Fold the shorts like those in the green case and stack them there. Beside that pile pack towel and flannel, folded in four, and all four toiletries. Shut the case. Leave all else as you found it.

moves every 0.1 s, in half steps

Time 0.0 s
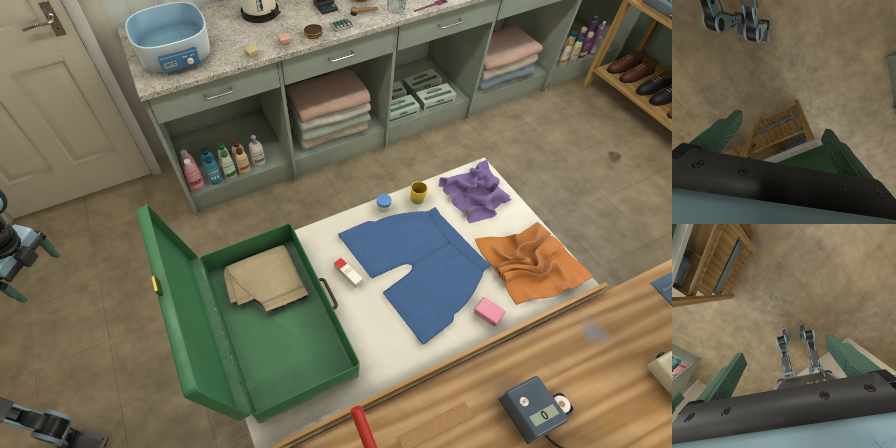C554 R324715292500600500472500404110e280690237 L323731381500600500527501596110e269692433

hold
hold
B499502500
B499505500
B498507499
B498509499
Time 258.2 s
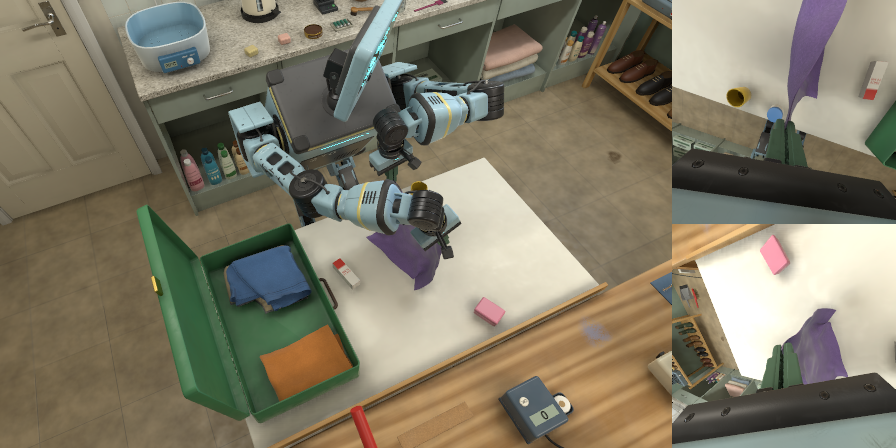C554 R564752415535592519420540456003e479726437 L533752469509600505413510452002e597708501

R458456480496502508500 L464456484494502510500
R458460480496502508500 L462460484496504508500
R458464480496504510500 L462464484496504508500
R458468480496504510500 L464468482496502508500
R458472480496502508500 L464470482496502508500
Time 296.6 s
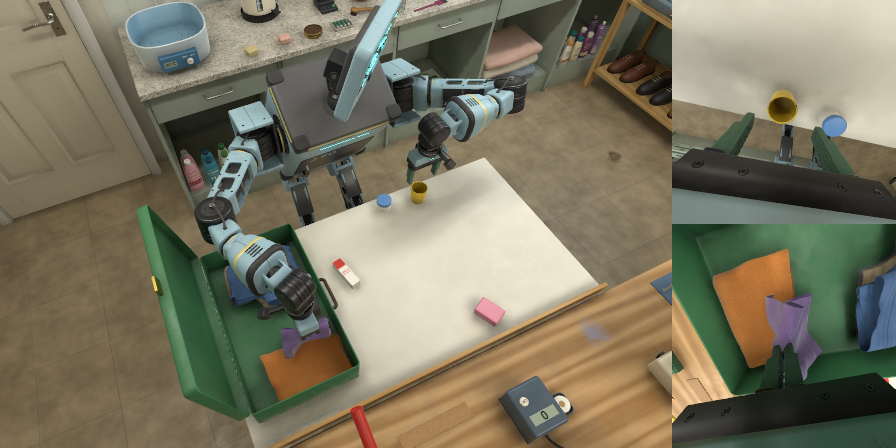C554 R474782365503600495458506591004e419735423 L561781496497600506409499458080e628732536

R514514462494500498500
R514510466
R508506480
hold
R500500500
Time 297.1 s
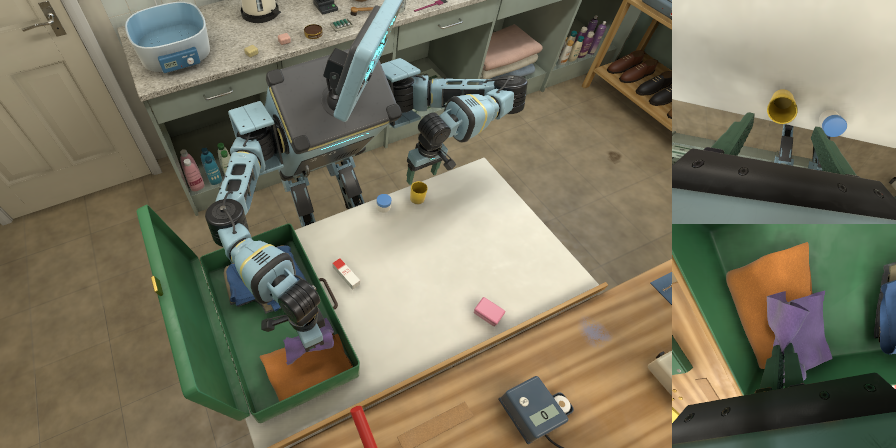C554 R476784359503600493458508590004e425736422 L561781496497600506409499458080e628732536

R500500500
hold
R502504494498500498500
R508512480496500498500
R512520468494500498500
R514522464494500498500
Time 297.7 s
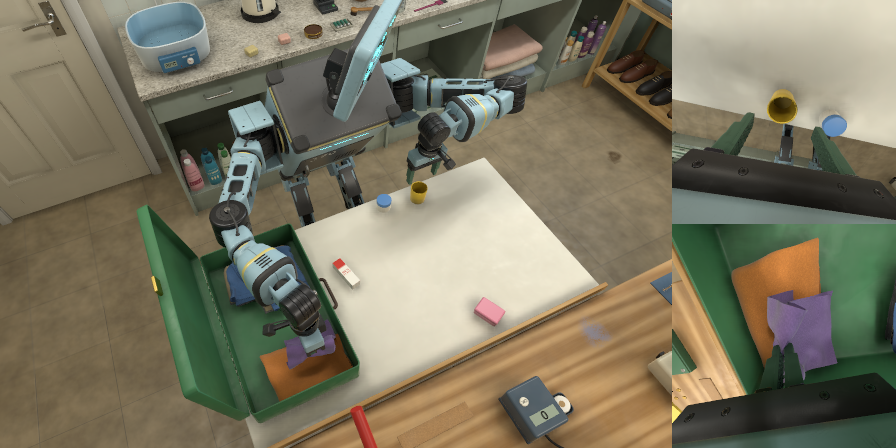C554 R478786355505599490458511590004e429737422 L561781496497600506409499458080e628732536

R514522468494500496500
R512522474494500498500
R508524478
R508526480496500498500
R508526482
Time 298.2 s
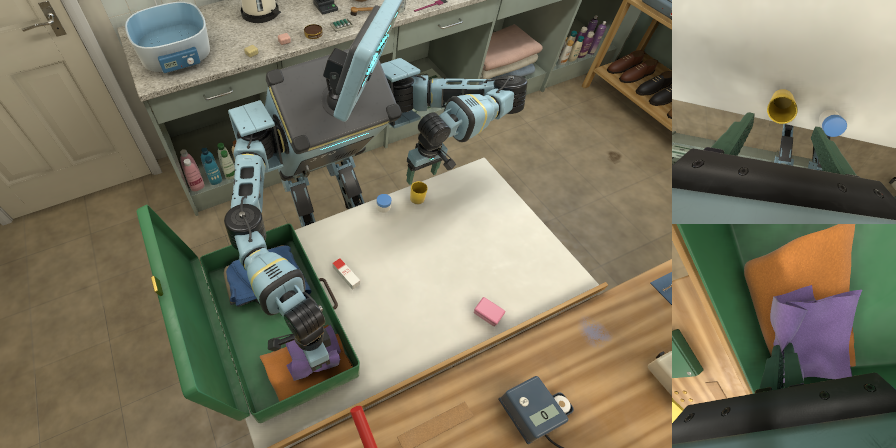C554 R480792349506599487458514590004e437741421 L561781496497600506409499458080e628732536

R504524486
R504522490498502500500
R502522490496502498500
R502518492
R500512496
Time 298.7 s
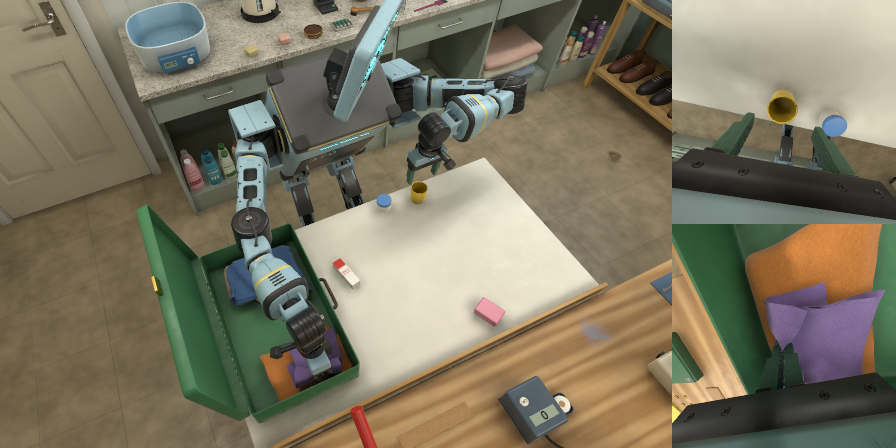C554 R481798345507598484459517589004e440744421 L561781496497600506409499458080e628732536

hold
hold
hold
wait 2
R500500500500500500522
hold
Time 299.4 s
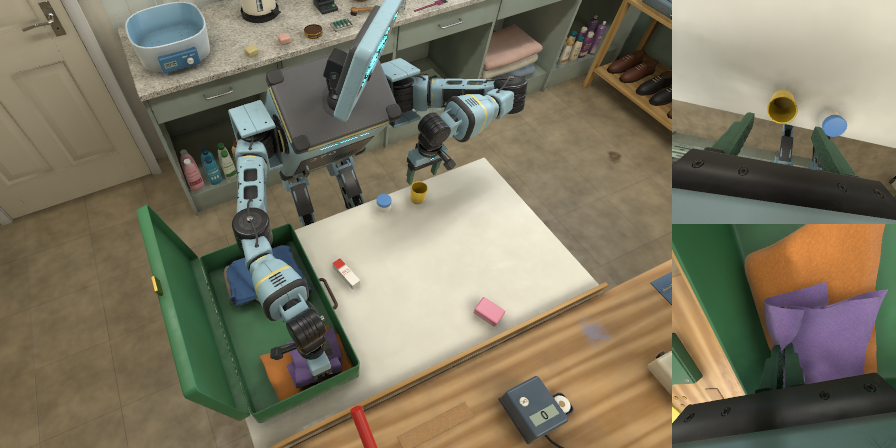C554 R482799345508598484459517589005e440744421 L561781496497600506409499458080e628732536

hold
hold
hold
hold
R500498498
hold
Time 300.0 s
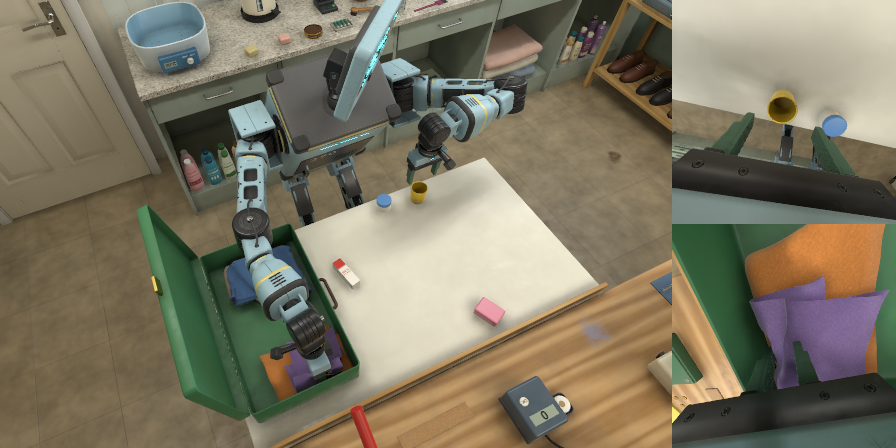C554 R481799345508598484459517589026e440744421 L561781496497600506409499458080e628732536

R502496500
R502488502
R500478502
R498472502
R500470500
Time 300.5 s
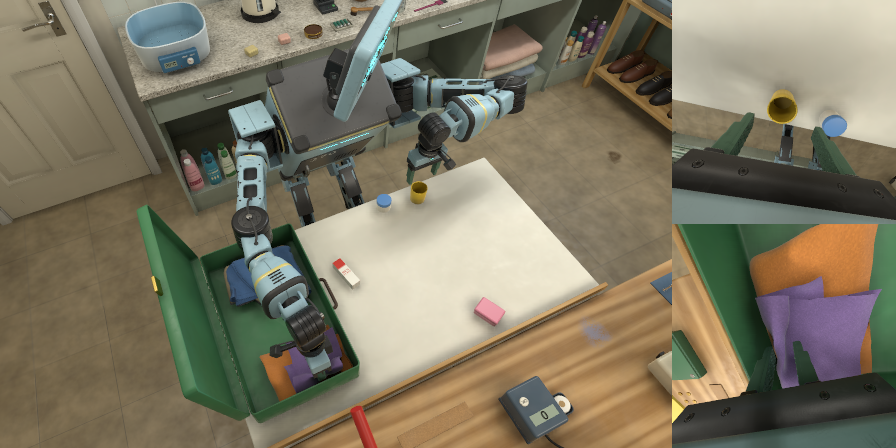C554 R482795345508598484459517589026e440742421 L561781496497600506409499458080e628732536

R500470500
R500472502
R496464508502500502500
R492452516504500502500
R490448520504500502500
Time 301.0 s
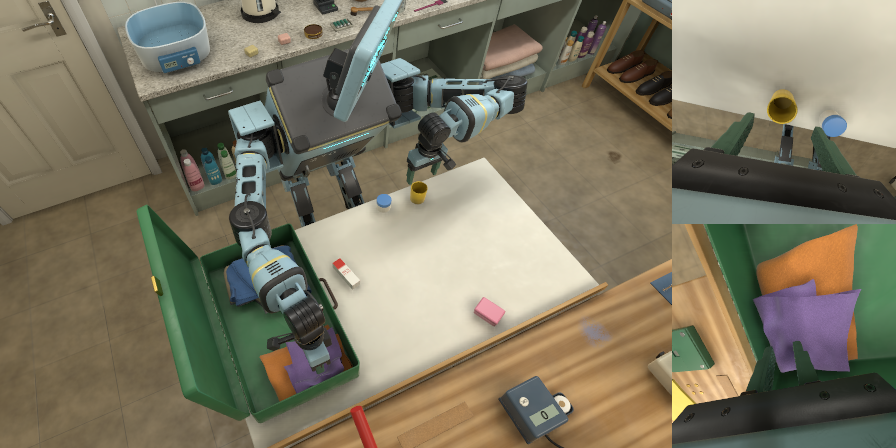C554 R481785347507599486459516590026e439737422 L561781496497600506409499458080e628732536

R492452518504500502500
R496472510
R500490504
hold
hold
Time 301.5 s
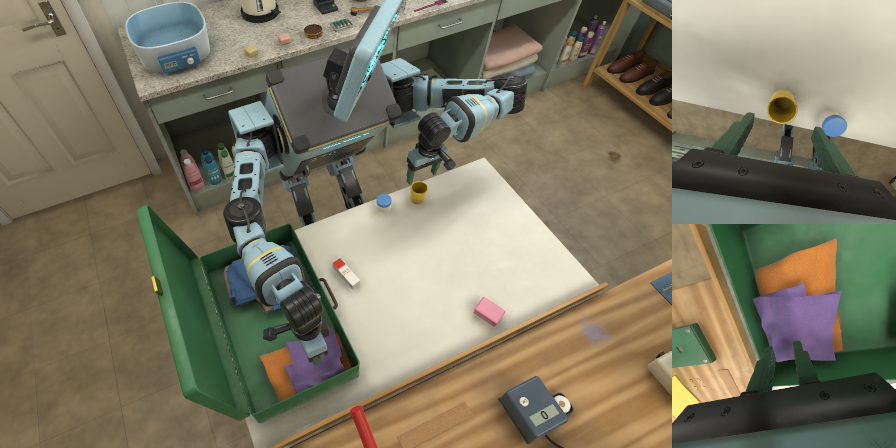C554 R480778349506599487459514590026e437734422 L561781496497600506409499458080e628732536

R508498516500486502508
R516494532498474506516
R516494540496470506500
R516494540498470506507
R514496538498468506500
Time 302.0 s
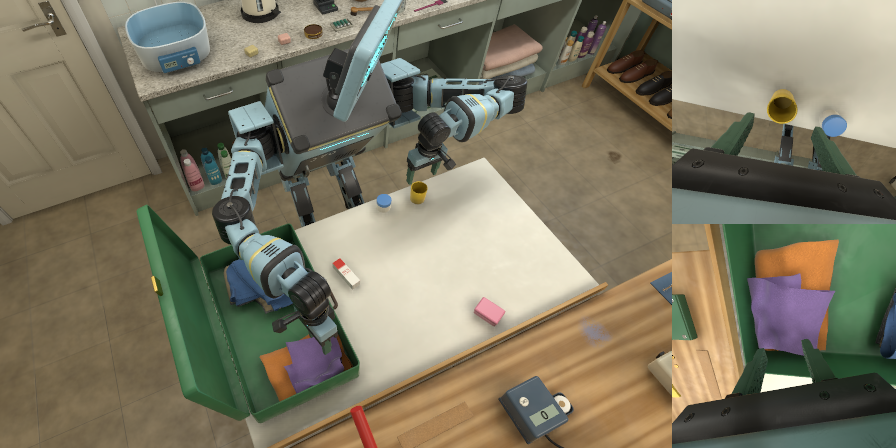C554 R484777358504599487438513577049e431733422 L561781496497600506409499458080e628732537

R514496538498468506508
R512498538498470506500
R512498538498470506508
R510500538498470506500
R508500538498470506507e484492502
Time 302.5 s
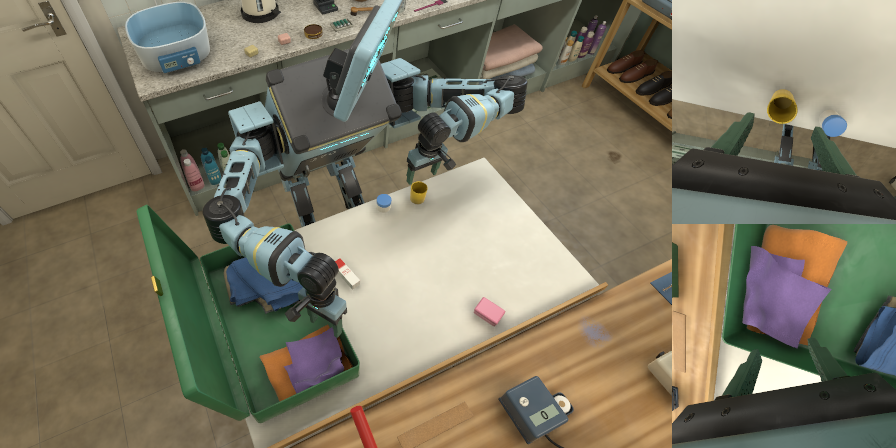C554 R487776368503599485417511555071e425733422 L561781496497600506409499458080e628732537

R506500538500470508500e486490504
R506500538498470508508
R506500538498470506500
R504502536498470506500
R502504538498468506500
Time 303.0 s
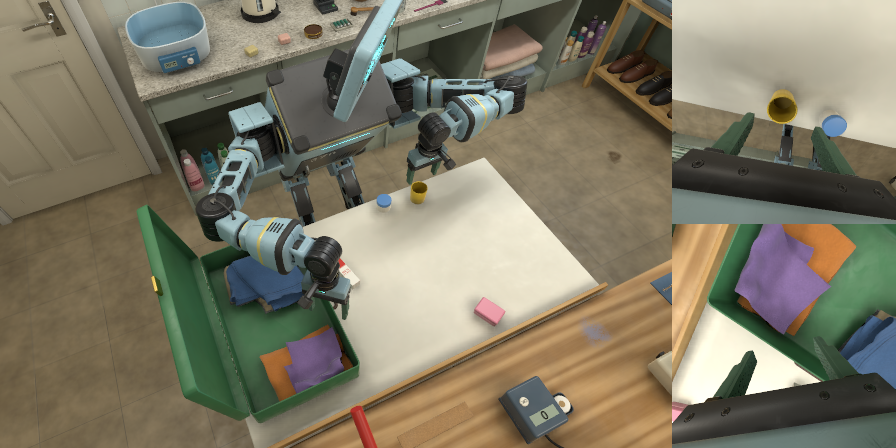C554 R488777379501599483405506529080e421731423 L561781496497600506409499458080e628732536

R500504538498470506500
R500504536498470506500
R500504536498470506500
R496506538500470506500
R494506538500470508500
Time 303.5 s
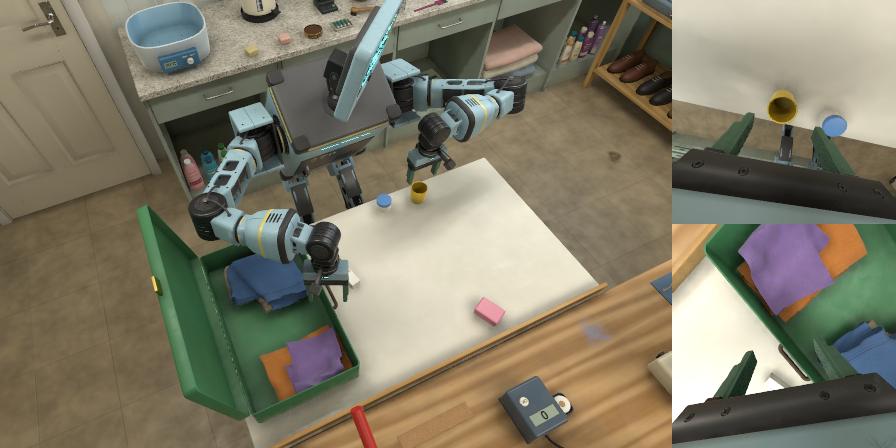C554 R488778389500598482400500500080e416731424 L561781496497600506409499458080e628732536

R494506538498470508500
R494508536498470506500
R492508536498470506500
R490510536498468506500e480498506
R490510536498468506500e482496506
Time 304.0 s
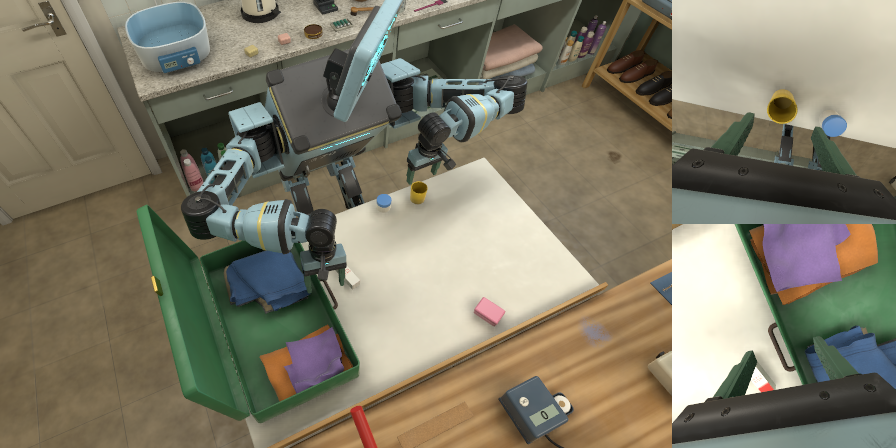C554 R486780398500598479404494474080e411732425 L561781496497600506409499458080e628732536

R488510538498470506500
R486512538498470506500
R486512534498472506500
R492508520500484504500
hold
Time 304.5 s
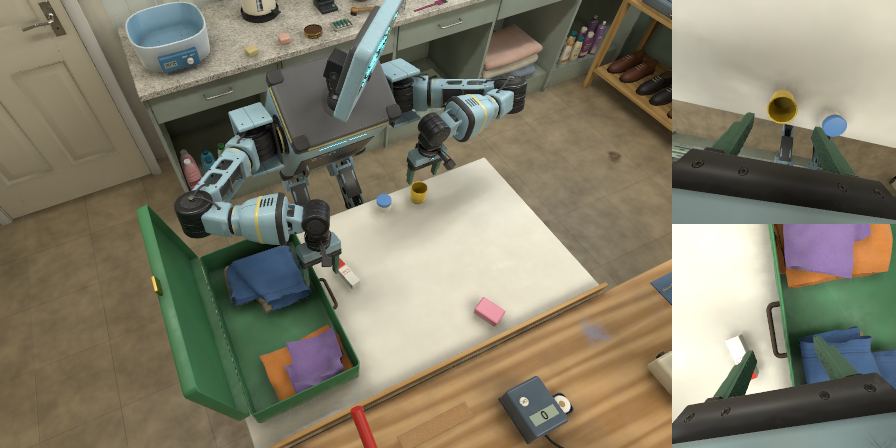C554 R483783407500597478413489452080e406732427 L561781497497600506409499458080e628732536

R500500502
hold
R500498498500502500497
R502496484500514500500
R504492470502526498500
R504492462502532496500
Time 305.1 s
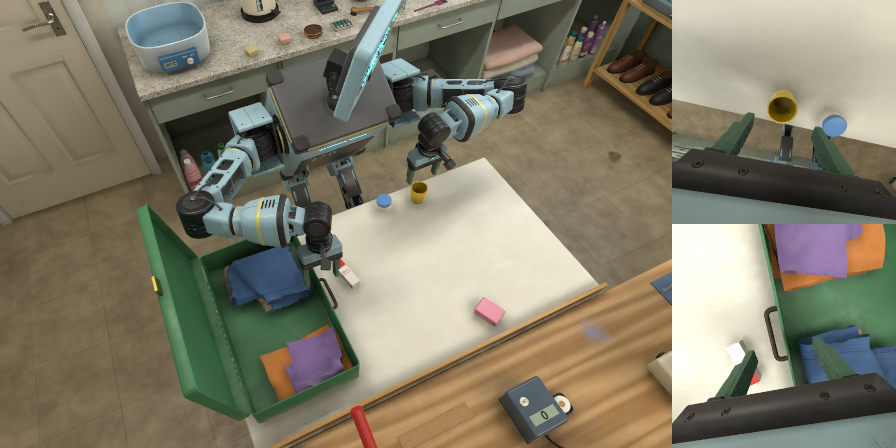C554 R483782404499598478409490460077e408732426 L561781496497600506409499458080e628732536

R504492462502532496496
R502494466502532496500
R500494466502534496500
R500494466502534496500
R500494466502532496496e512494498
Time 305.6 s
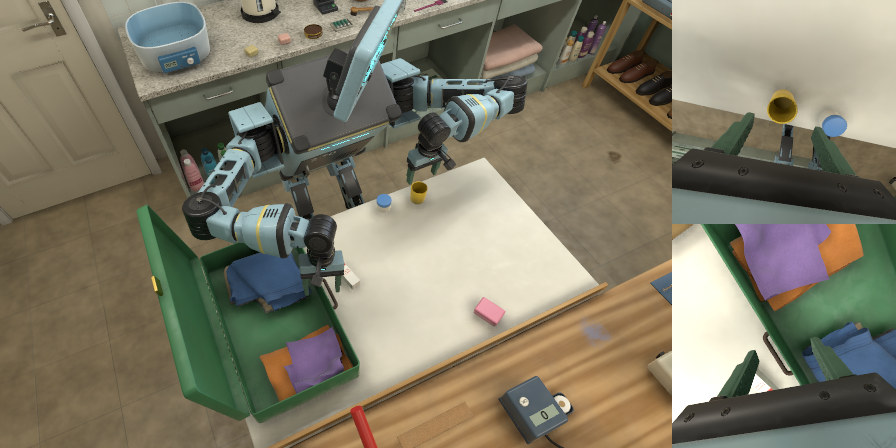C554 R484780394496598482401494491073e412732425 L561781496497600506409499458080e628732536

R498496466502532496500e512494498
R498498468500532496500e510498498
R498500470500532496500e512496498
R496498470502532496495e514502496
R494498470502532496500e514502496
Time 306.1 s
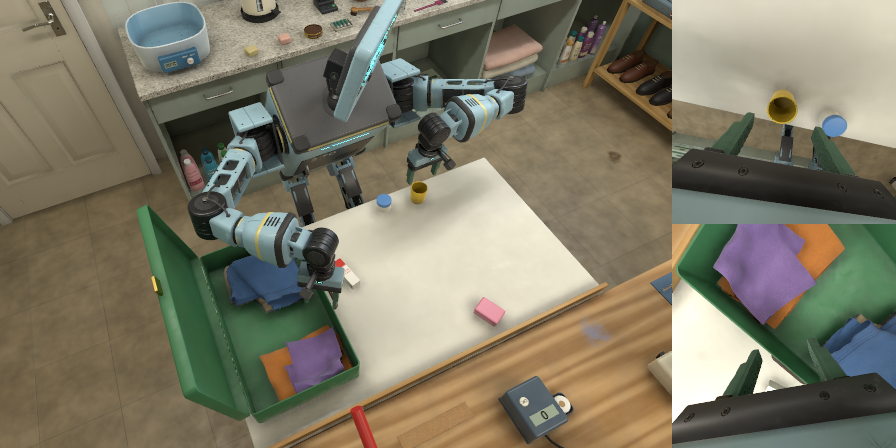C554 R483779385494599485402497521064e416731424 L561781496497600506409499458080e628732536

R492502470502532496500
R492502470502532496500
R492502472502534496497
R492502472502534496500
R490504472502532496500
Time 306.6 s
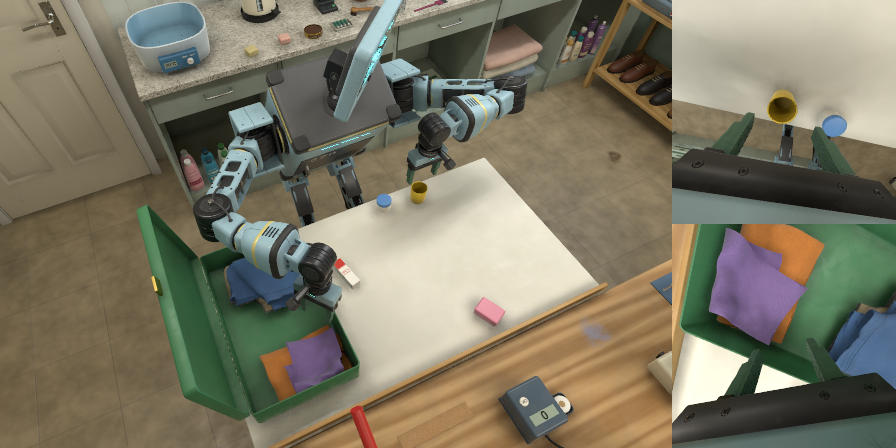C554 R481780378494599488412500548061e419732423 L561781496497600506409499458080e628732536

R488506474502532498500
R488506474502532498500
R488506474502532496500
R486508476502532496500
R484508476500532496500
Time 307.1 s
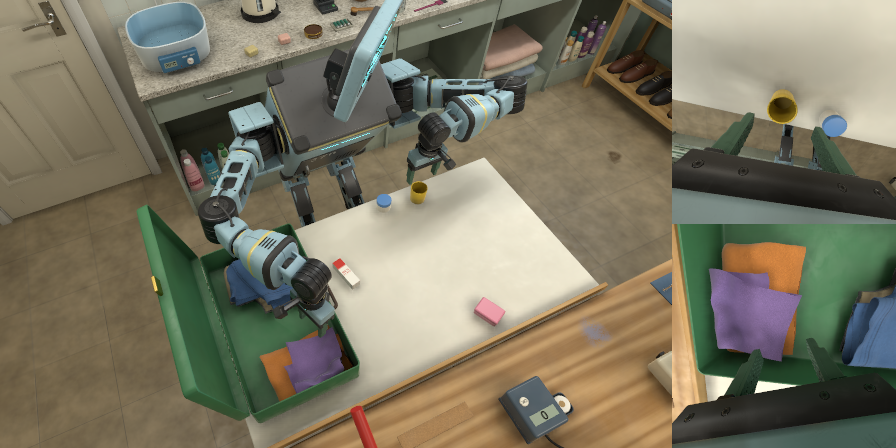C554 R477781370494600493433501574061e421734423 L561781496497600506409499458080e628732536

R484508476500532496500
R484510476502532496500
R484512478502532496500
R482512478502534496500
R480512478502534496500
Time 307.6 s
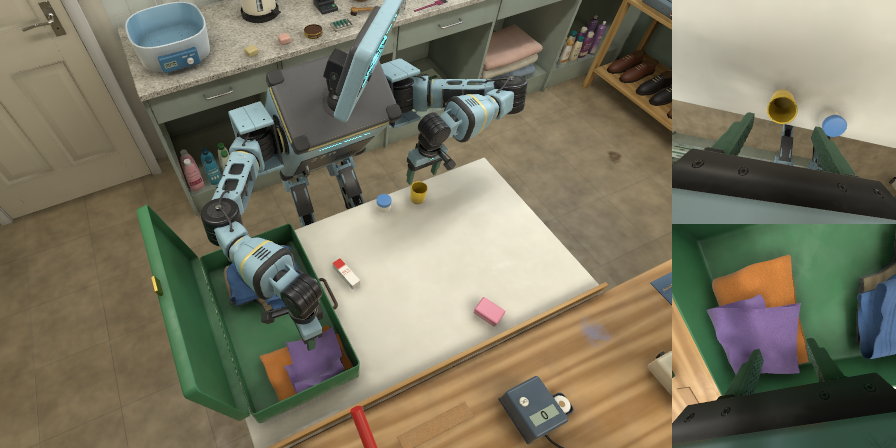C554 R473784364496600496459502591061e423736422 L561781496497600506409499458080e628732536

R478514480502532496500
R478516480502532498500
R476516480502532498500
R478516480502532496500
R476516480502532496500
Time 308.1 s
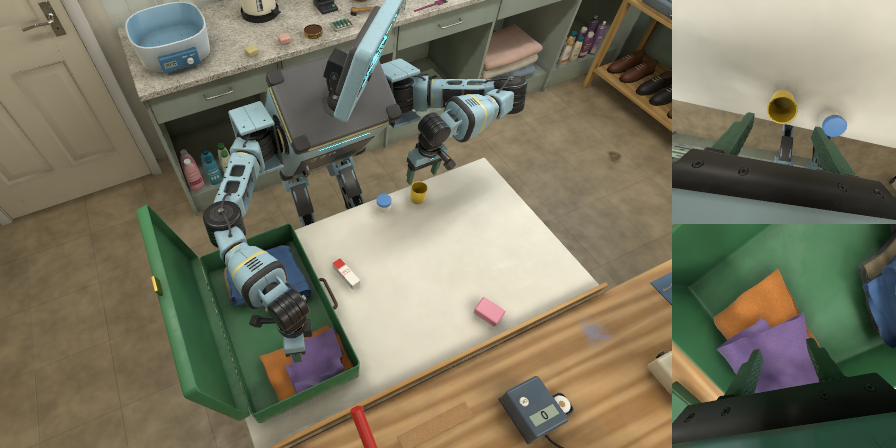C554 R467788358498600499489501599061e423738422 L561781496497600506409499458080e628732536

R476516482502530496500
R484510490500520498500
hold
R500500500
hold
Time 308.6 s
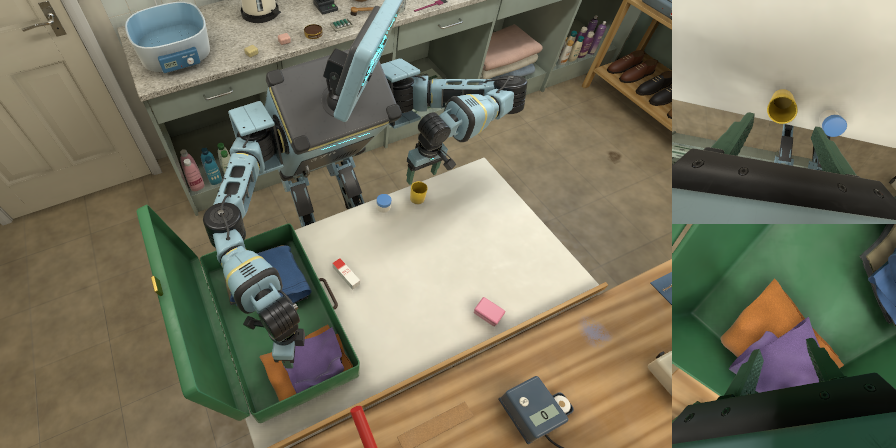C554 R463791356500600500504500600061e423739422 L561781496497600506409499458080e628732536

R500504500500500500497
R498520500500506500500
R494536500500512500500
R492546500500516500500
R492544500500516500500
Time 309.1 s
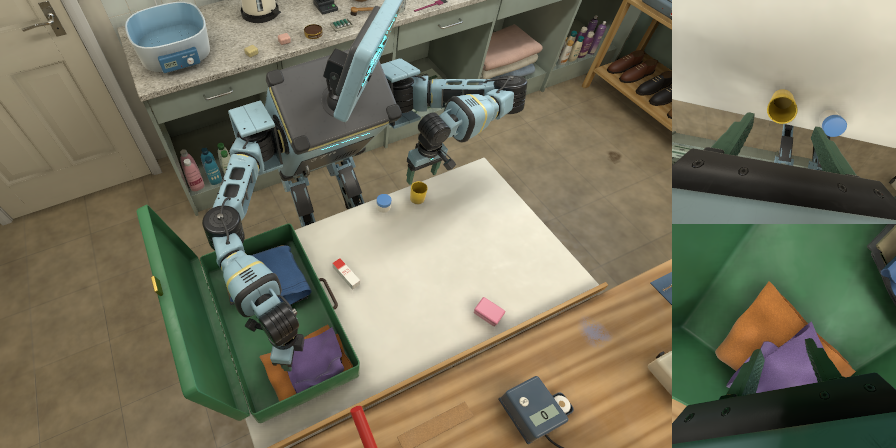C554 R462798356500600500513500599058e422743422 L561781496497600506409499458080e628732536

R496532500
R498520500
R500514500
R500512500500500500497
R500508500
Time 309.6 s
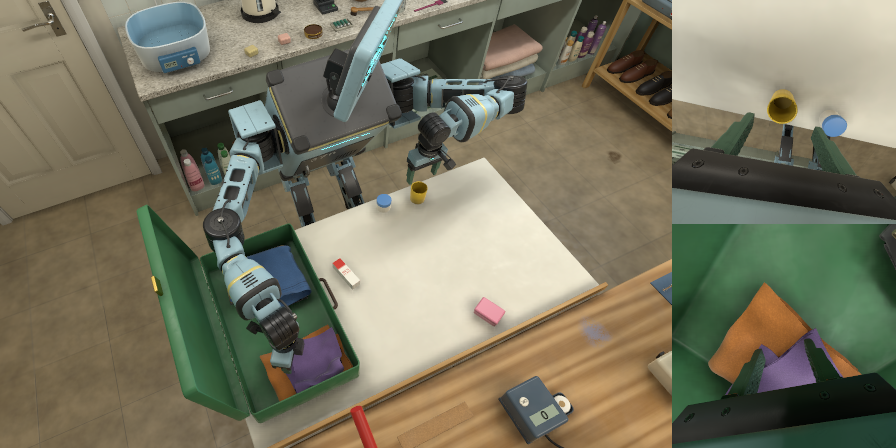C554 R462803356500600500515500599055e421745422 L561781496497600506409499458080e628732536

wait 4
R500502500
R500504500500500500496
R500504502
R500502504500500500494
R500502504e496494500
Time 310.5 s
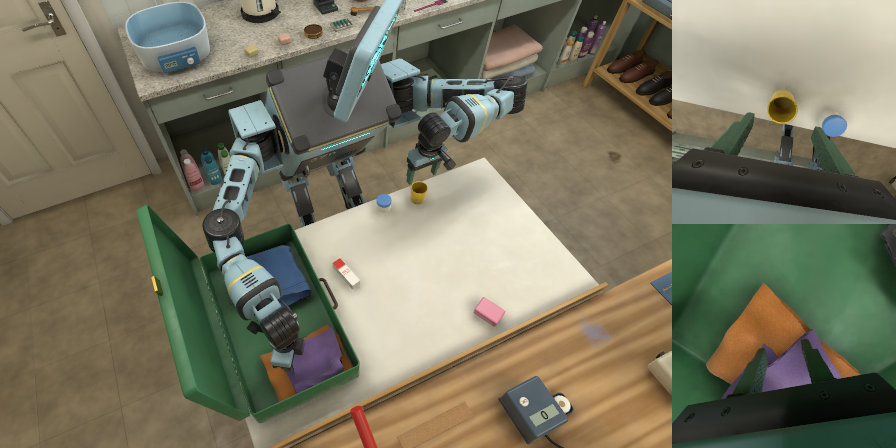C554 R462804357500600500515500599047e421746422 L561781496497600506409499458080e628732536

R500502504500500500497e496494500
Re498496500
R500502504500500500496
R502500506
hold
